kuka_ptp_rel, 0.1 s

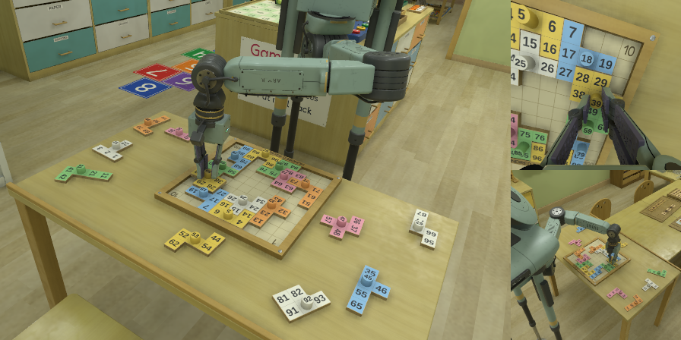R joints -36 101 91 114 81 85 -81, 646 -165 40, 0 0 -100, 7 -100 0, 18. Torso joints 550. Base. Camera 1390 178 603, -79 -24 -56, -34 94 8

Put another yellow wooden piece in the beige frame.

PTP_REL {A1 0.01, A2 -0.19, A3 0.29, A4 0.13, A5 0.31, A6 -0.21, A7 -0.11}
GRIP(12.8)
